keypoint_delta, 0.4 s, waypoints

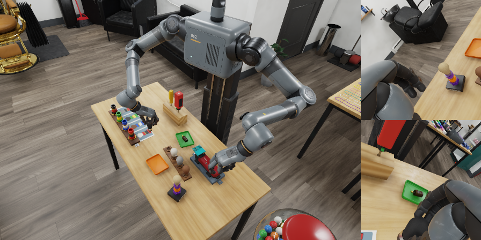R -165 908 923, 1 100 0, 100 -1 6, 29, tips 17 23 123, 26 69 124, 6 69 125, -13 42 57. L 182 776 528, 0 100 0, 99 0 16, 58, tips 17 -10 124, 27 -84 125, 6 -85 125, -13 -40 66. Base. Camera 1064, 1 69 72, 100 -1 0

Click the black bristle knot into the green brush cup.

R370489595515499503486500501t507546478i498475491m500476489r500499500 L500500500505500501496500499t500500500i500500500m500499500r500500499 B500500500
